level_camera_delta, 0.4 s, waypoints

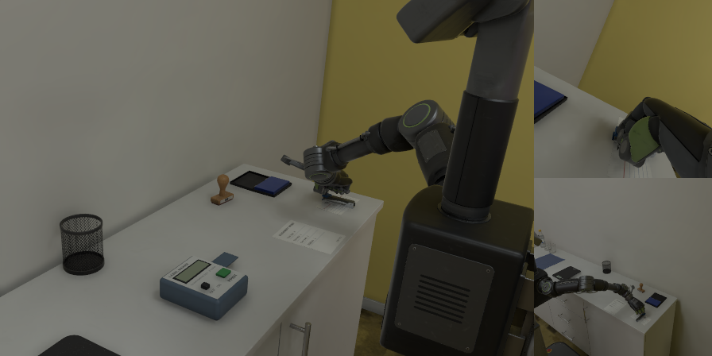R 204 600 1388, -2 94 35, 63 -26 73, 0, tips 23 46 76, 21 54 110, 6 50 71, -12 46 64, -27 44 58. Camera 1425, 3 38 93, 100 -7 0

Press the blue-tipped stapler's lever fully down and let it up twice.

R503511500497500500500t500500501i500497499m500500500r500500500l500500500
